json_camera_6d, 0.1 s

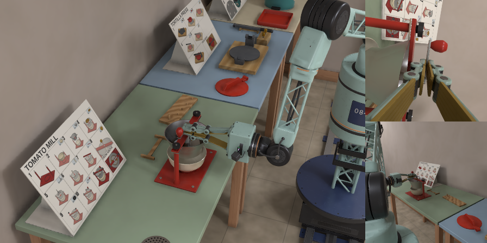R 20 31 1762, -94 -21 28, 1 -80 -59, 4. Base. Camera 1270, 0 -81 -59
{"arm": {"position": [0.020, 0.031, 1.762], "rotation": [-0.350, 0.554, -0.755, 0.006, -0.805, -0.593], "gripper": 0.004}, "base": [0.000, 0.000, 0.000]}

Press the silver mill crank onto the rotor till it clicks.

{"arm": {"position": [0.021, 0.032, 1.764], "rotation": [-0.350, 0.548, -0.760, 0.006, -0.810, -0.586], "gripper": 0.000}, "base": [0.000, 0.000, 0.000]}
